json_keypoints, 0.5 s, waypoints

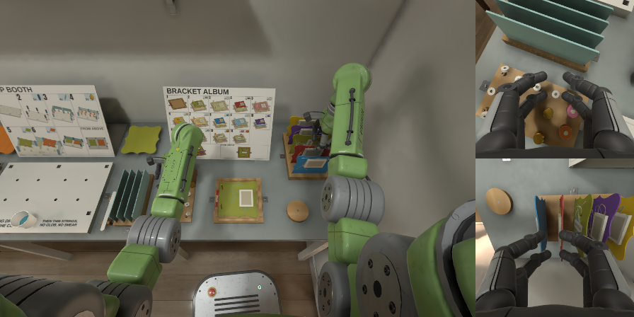R 535 -335 193, -1 0 -100, 100 -9 -1, 20, tips 18 -22 146, 18 15 145, -18 15 145, -18 -14 145. L 501 243 60, -14 53 -84, 97 26 0, 24, tips 18 20 147, 18 -20 146, -18 -20 146, -18 20 146. Base. Head -5 57. Camera 103 -7 795, 54 -5 -84, -9 -100 0
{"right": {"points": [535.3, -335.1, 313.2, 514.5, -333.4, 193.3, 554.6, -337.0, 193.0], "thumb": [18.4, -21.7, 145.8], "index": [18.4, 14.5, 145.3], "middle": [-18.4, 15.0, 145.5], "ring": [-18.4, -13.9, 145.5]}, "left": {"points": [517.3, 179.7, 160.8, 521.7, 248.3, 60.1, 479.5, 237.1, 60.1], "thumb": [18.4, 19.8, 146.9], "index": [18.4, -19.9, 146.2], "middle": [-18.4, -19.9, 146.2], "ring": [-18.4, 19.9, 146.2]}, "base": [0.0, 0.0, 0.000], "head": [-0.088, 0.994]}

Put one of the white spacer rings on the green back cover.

{"right": {"points": [544.4, -336.1, 301.3, 524.2, -334.6, 181.4, 564.3, -338.3, 181.3], "thumb": [18.4, -18.3, 146.4], "index": [18.4, 18.2, 146.3], "middle": [-18.4, 18.4, 146.5], "ring": [-18.4, -17.9, 146.2]}, "left": {"points": [517.5, 180.0, 160.6, 522.3, 248.7, 59.9, 479.3, 237.3, 59.9], "thumb": [18.4, 19.8, 146.4], "index": [18.4, -19.9, 146.1], "ring": [-18.4, 19.9, 146.1]}, "base": [-0.1, 0.0, 0.000]}
